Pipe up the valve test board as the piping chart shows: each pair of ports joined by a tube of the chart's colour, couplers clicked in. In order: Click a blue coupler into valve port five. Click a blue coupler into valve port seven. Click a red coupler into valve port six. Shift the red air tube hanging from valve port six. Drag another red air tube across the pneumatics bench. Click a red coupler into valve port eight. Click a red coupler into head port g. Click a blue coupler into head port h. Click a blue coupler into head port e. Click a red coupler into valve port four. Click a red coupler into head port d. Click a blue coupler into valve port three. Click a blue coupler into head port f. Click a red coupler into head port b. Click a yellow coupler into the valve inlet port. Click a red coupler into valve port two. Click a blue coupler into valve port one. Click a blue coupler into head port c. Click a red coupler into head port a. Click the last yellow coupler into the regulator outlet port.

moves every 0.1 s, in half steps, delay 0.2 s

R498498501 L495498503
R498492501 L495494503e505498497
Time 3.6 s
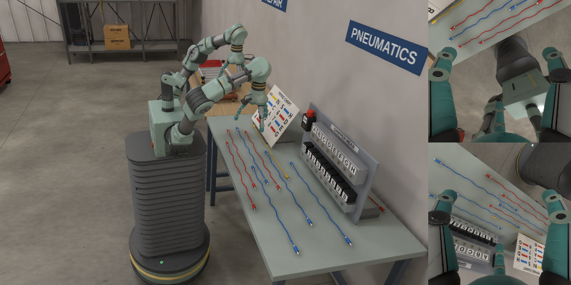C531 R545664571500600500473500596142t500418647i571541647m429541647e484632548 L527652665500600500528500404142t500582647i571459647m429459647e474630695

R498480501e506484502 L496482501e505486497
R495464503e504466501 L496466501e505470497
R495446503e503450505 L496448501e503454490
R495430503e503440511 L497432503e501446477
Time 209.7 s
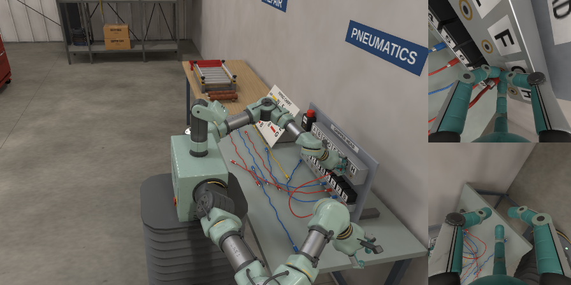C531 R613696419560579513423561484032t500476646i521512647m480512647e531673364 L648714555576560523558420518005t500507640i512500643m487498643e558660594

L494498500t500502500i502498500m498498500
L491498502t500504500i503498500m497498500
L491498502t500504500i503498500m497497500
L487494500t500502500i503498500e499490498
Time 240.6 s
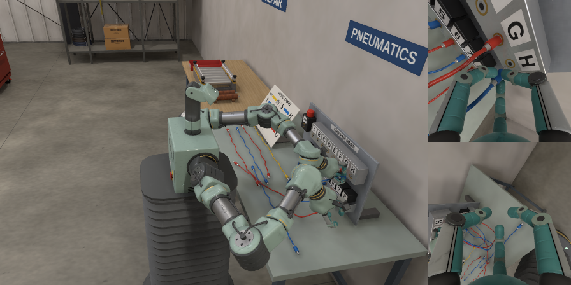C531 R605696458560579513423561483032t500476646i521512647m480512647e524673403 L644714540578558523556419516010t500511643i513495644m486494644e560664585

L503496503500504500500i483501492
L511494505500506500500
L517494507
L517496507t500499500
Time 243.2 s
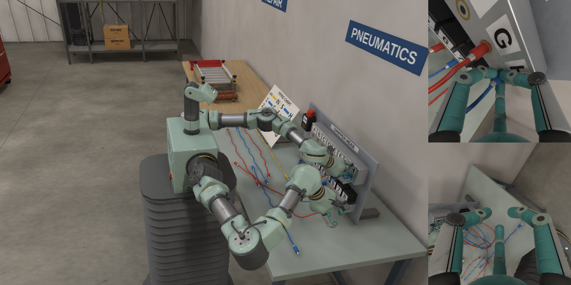C531 R605696458560579513423561483032t500476646i521512647m480512647e524673403 L651714542578559521557419515009t500509641i513493643m488493643e560668583

L501500504
L496500505
L493498504t500493496
L489498503i479509488m520509487
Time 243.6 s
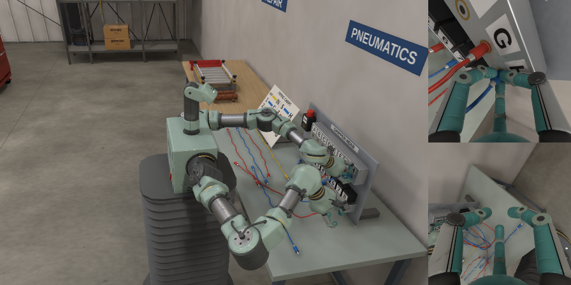C531 R605696458560579513423561483032t500476646i521512647m480512647e524672403 L651714542578559521557419515009t500509641i513495643m487494643e560668583

L489498501500500500500t500492496
Li479507488
Lt500491495m521508487
hold
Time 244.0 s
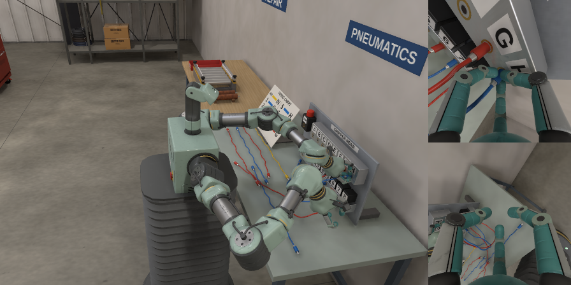C531 R606696458560579513423561483032t500476646i521512647m480512647e524673403 L650714542579558521556419515009t500510642i513496643m487496643e560667584

hold
Lt500494497i487504493m513505493
L493496502t500499499i498501499m502501499
Lt500501500i501499500m499499500
L491496502t500502500i502499500m498499500
L491496502t500502500i502498500m499498500
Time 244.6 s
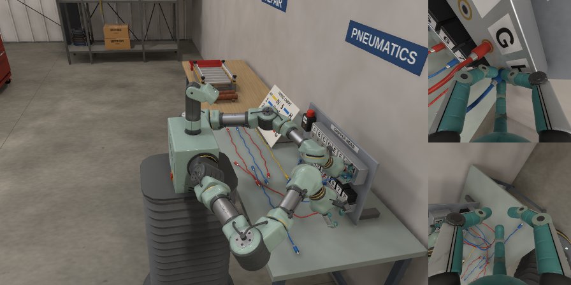C531 R605696458560579513423561483032t500476646i521512647m480512647e524673403 L650714542578558521557419515012t500512642i514496644m485495644e560667585

L489496501
L487492500
L480486498
L466474496
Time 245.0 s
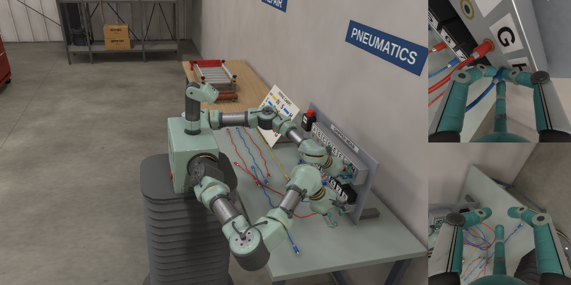C531 R605696458560579513423561483032t500476646i521512647m480512647e524673403 L649714542578559521557419515016t500514642i516494644m484494644e560666585

L449458495t500504502i502498501m498498501
L429434500498494508500t500507503i503496502m497497502
L416412510495488515500t500507503i503496502m497496502
L420404543492482525500t500505502i503496501m497497501
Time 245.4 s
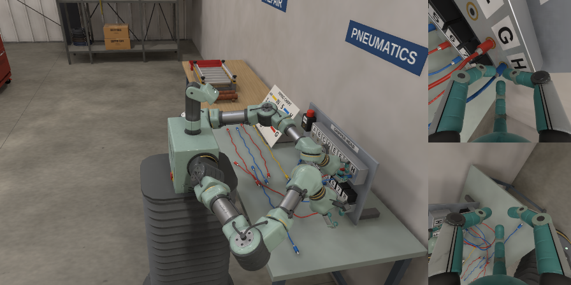C531 R605696458560579513423561483032t500476646i521512647m480512647e524673403 L643709541578559521557419515021t500517644i517492645m482492645e559660587

L433410578489478528500t500503502i502498501
L448428612488474532500t500502501m499499500
L454448632486472531500i501499501
L459468642486470531500t500501500
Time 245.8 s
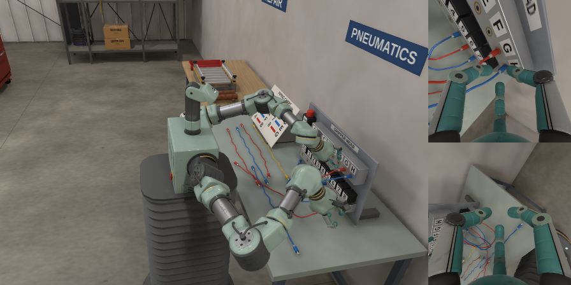C531 R605696458560579514423561483032t500476646i521512647m480512647e524673403 L632695550567570526565428525030t500523646i520489646m480489646e555647595

L459482644485468529500
L459496644486466527500
L459508642487464521500
L459534636489464516500
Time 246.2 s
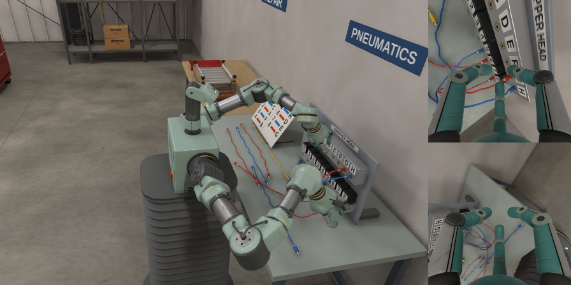C531 R605696458560579513423561483032t500476646i521512647m480512647e524673403 L625692572550581529570442542031t500524647i521488647m480489646e551642610

L462558626493464510500
L468590607496464505500
L473610588502464501500
L480628565508464494500
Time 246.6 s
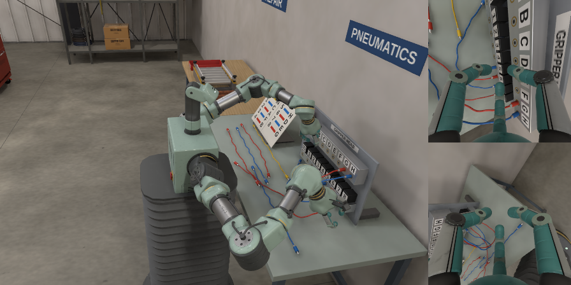C531 R605696458560579513423561483032t500476646i521512647m480512647e524673403 L619700592538586534564449558031t500524647i521488647m480489646e548645624

L483638549514466489500
L487642538517466486500
L486644533521468485500
L487644536524468484500
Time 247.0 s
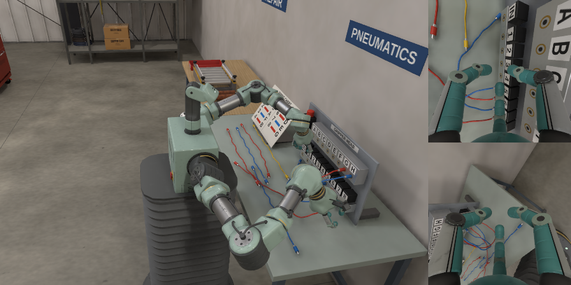C531 R605696458560579513423561483032t500476646i521512647m480512647e524673403 L617721602534582545550443566031t500524647i521488647m480489646e551656628

L488644540526472485500
L489640551526474485500
L492632562525476487500
L493612573522480490500
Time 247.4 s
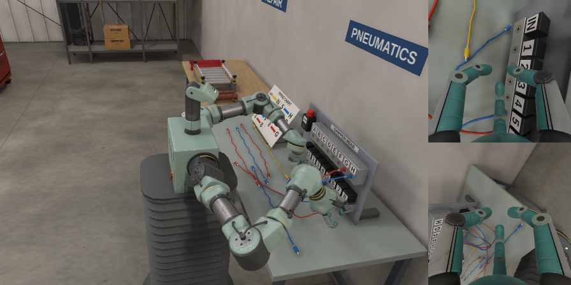C531 R605696458560579513423561483032t500476646i521512647m480512647e524673403 L615746610531571563532430564031t500524647i521488647m480489646e557670623

L496590576517486493500
L498562568510492495500
L498542556
L498522535
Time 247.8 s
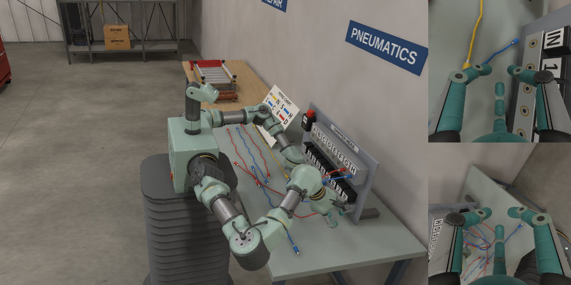C531 R605696458560579513423561483032t500476646i521512647m480512647e524673403 L615760620529564571525424560031t500524647i521488647m480489646e558683622

hold
hold
hold
hold
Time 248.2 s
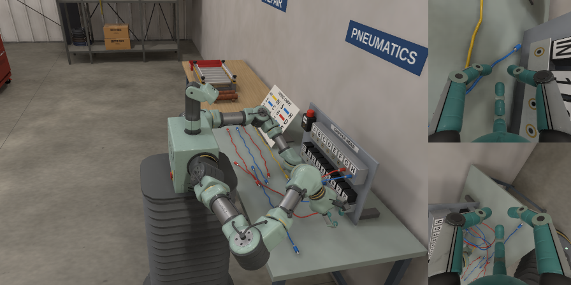C531 R605696458560579513423561483032t500476646i521512647m480512647e524673403 L615763624529564571524423559031t500524647i521488647m480489646e557685624

hold
L501504511i499500500
L504512520
L509522532
L510528536
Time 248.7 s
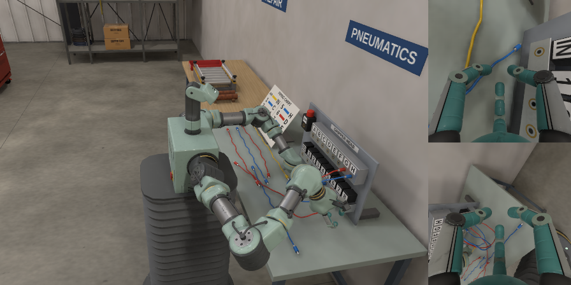C531 R605696458560579513423561483032t500476646i521512647m480512647e524673403 L616763625529564571524423559031t500524647i520488647m480489646e557686624

L510532536
L509532532
L505530525
L503526518501500498500
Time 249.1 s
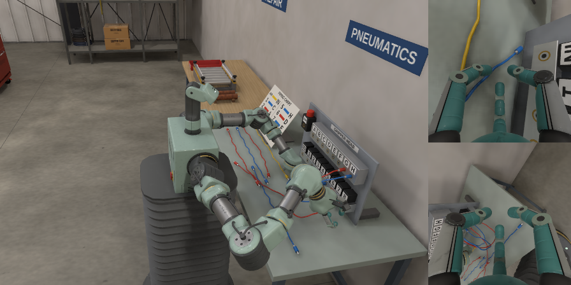C531 R605696458560579513423561483032t500476646i521512647m480512647e524673403 L617768630528564571524423559030t500524647i520488647m480489646e556690626

L498516520
L492508527
L487500538
L482498545
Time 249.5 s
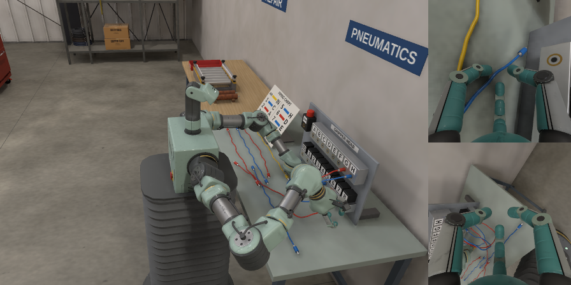C531 R605696458560579513423561483032t500476646i521512647m480512647e524673403 L618772633529564572524423559030t500524647i520488647m480489646e555694627

L482496547
L481496551
L481498549
L482498551
